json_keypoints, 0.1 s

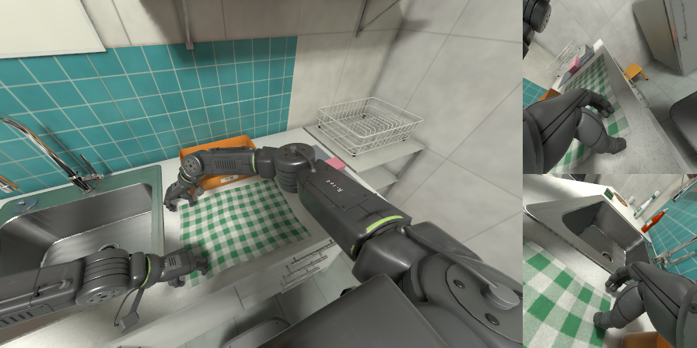R 571 86 18, 0 1 -100, 15 99 1, 45, tips 13 10 104, 20 68 105, 5 68 105, -8 34 56, -18 33 50. L 327 83 19, 0 -3 -100, -16 99 -3, 44, tips 13 -11 105, 20 -68 106, 5 -68 105, -8 -34 55, -18 -33 50. Base. Camera 130 -31 538, 65 -28 -70, -39 -92 0
{"right": {"points": [570.7, 84.6, 138.5, 566.0, 53.6, 18.2, 576.0, 117.5, 18.7], "thumb": [12.7, 10.4, 104.3], "index": [19.9, 67.7, 105.3], "middle": [5.0, 67.6, 105.0], "ring": [-8.1, 33.7, 55.6], "little": [-18.0, 32.9, 50.0]}, "left": {"points": [327.1, 87.1, 138.9, 321.6, 114.8, 17.9, 331.8, 51.3, 20.0], "thumb": [12.8, -10.9, 104.6], "index": [19.6, -67.8, 105.6], "middle": [5.4, -67.8, 105.3], "ring": [-8.2, -33.7, 55.0], "little": [-17.6, -32.6, 50.1]}, "base": [0.0, 0.0, 0.000]}

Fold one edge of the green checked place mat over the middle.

{"right": {"points": [570.3, 86.1, 130.6, 565.0, 54.3, 10.6, 574.9, 118.2, 10.6], "thumb": [12.8, 10.1, 104.3], "index": [19.9, 67.9, 105.3], "middle": [5.0, 67.8, 105.0], "ring": [-8.1, 34.0, 56.2], "little": [-18.4, 32.9, 50.1]}, "left": {"points": [326.3, 86.9, 130.4, 321.1, 114.2, 9.4, 331.4, 50.9, 11.6], "thumb": [12.9, -10.8, 104.6], "index": [19.6, -67.5, 105.5], "middle": [5.4, -67.9, 105.3], "ring": [-8.2, -33.8, 55.6], "little": [-17.4, -32.6, 50.7]}}
